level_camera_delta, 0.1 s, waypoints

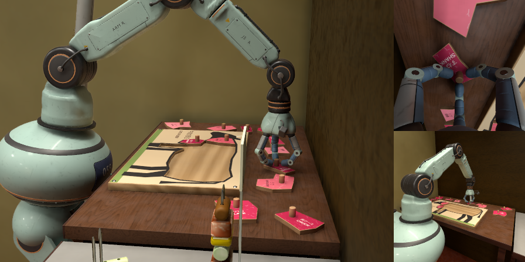R 220 410 1274, -1 100 0, -85 -1 53, 27, tips 0 -21 132, 19 11 133, -19 11 132. Base. Camera 424, 0 24 97, 100 0 0

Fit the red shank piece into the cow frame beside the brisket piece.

R500499500500500499490t500505500i495498500m504498500 B500500500
